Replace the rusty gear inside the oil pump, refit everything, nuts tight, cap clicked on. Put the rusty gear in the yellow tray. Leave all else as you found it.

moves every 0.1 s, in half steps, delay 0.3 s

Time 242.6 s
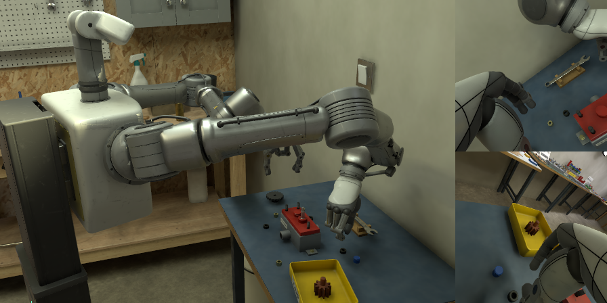C521 R570654497497600494447493415011t516531622i518570624m507547580r489544571e556560456 L535627549500600500404500472068t512492634i525407636m507407635r489457571e468584619

L464490601e413486563
L465490604
L465488604
L464488601
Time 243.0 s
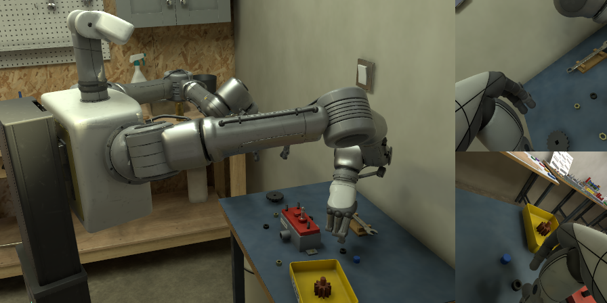C521 R571657499497600494460493409011t516531622i518570624m507547580r489544571e556562462 L527625573500600500404500472068t512492634i525407636m507407635r489457571e447582637

L465488597
L468490591
L475492573e438486521
L483494548e460488513
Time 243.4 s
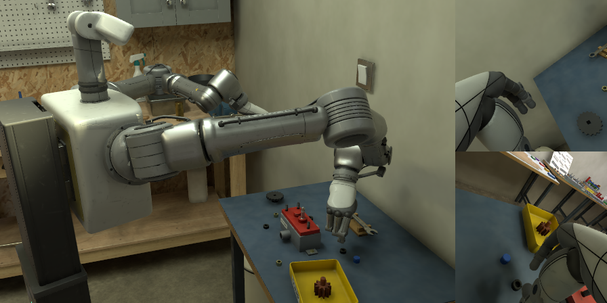C521 R571657499497600494460493409011t516531622i518570624m507547580r489544571e556562462 L521623592500600500404500472068t512492634i525407636m507407635r489457571e433580645

R498500499 L489494525e479492506
hold
hold
hold
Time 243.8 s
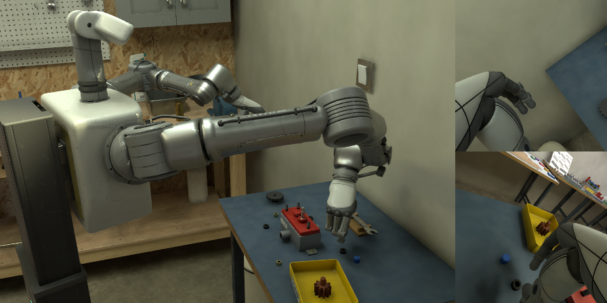C521 R570657499497600494459493409011t516531622i518570624m507547580r489544571e556562462 L517621606500600500404500472068t512492634i525407636m507407635r489457571e418577650

hold
hold
R498498499
R500498497 L500500497
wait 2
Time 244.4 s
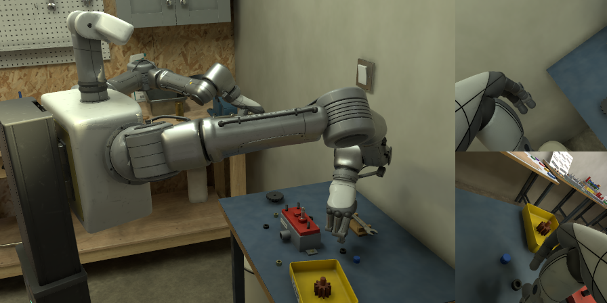C521 R570657499497600494459493409011t516531622i518570624m507547580r489544571e556562462 L516621606500600500404500472068t512492634i525407636m507407635r489457571e417577650

hold
R497510497
R497522497
R495534496
R497538495 L498498499
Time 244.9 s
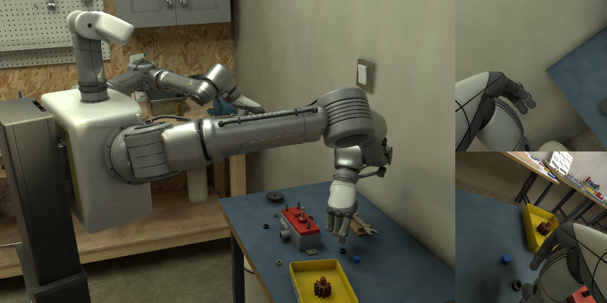C521 R571657499497600494459493409011t516531622i518570624m507547580r489544571e556562462 L517622606500600500404500472068t512492634i525407636m507407635r489457571e418577650

R498534496
R498524499t500502500i500498500
R497512500t501505500i501495500
Ri501495500
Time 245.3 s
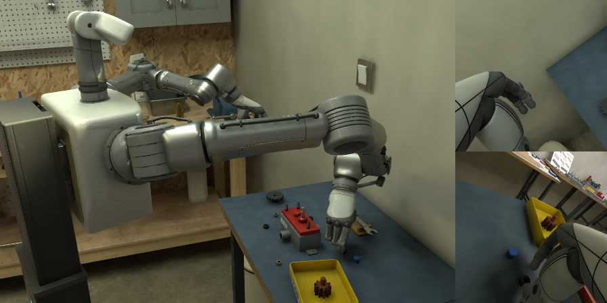C521 R570664498497600493459493409011t516531622i518570624m507547580r489544571e557566463 L517622606500600500404500472068t512492634i525407636m507407635r489457571e418577650

Rt501504501i501494500
Rt500504501i500495500
Rt500501500i500499499
Rt500503499i500497498m500500499r500500499
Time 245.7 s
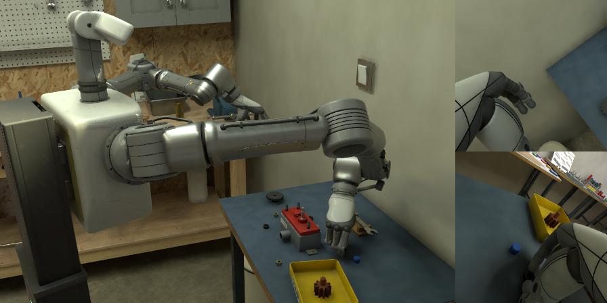C521 R570666499498600494459493409005t517535622i519566624m507547580r489544571e557568463 L517622606500600500404500472068t512492634i525407636m507407635r489457571e418577650

Rt500506498i501494497m500500496r500500497
Rt500507498i501492497
R498498496t500507498i501493497m500500496r500500497
R498488496t500507498m500500497r500500497
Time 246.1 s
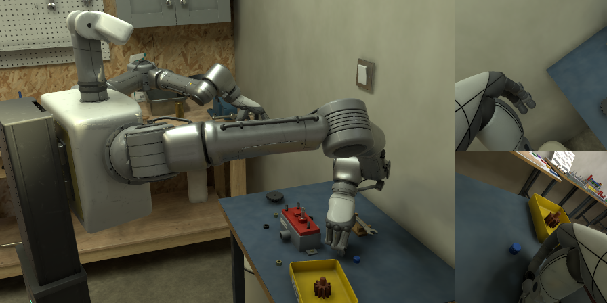C521 R570666499498600494459493409004t517536622i519565624m507547580r489544570e557568463 L517622606500600500404500472068t512492634i525407636m507407635r489457571e418577650

R500470497t500508498m500500497r500500497
R498440499t500508498m500500497r500500497
R494416500
R478406505500506500500t500507498m500500497r500501497
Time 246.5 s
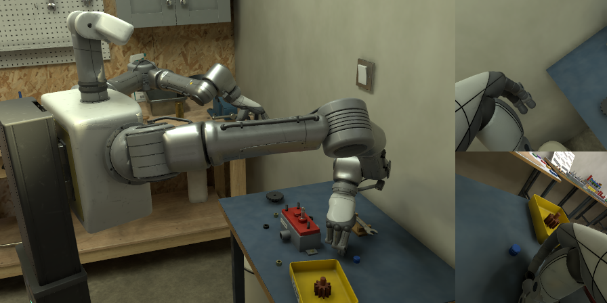C521 R571664498497600494459493409003t517536622i519564623m507547574r489544566e557567462 L517622606500600500404500472068t512492634i525407636m507407635r489457571e418577650

R457410511499514502500e491450489
R428438520499524502500t500507498m500500497r500501498
R407470526499532502500
R412500523499530502500t500507497m500501498r500501499
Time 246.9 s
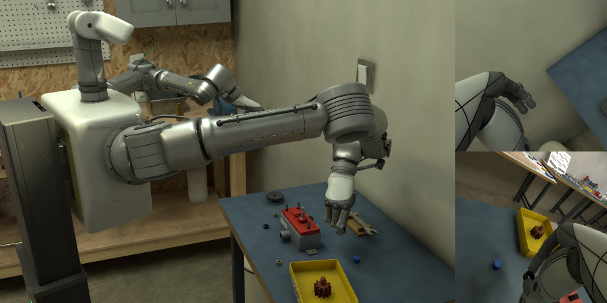C521 R568649499498600494457494410003t517537622i519564623m507547571r489544563e556559459 L517622605500600500404500472068t512492634i525407636m507407635r489457571e418577650

R430514517500524503500t500507497
R458526509500514503500t500507498m500501499r500501499
R483532501t500507498
R497532500t500507498
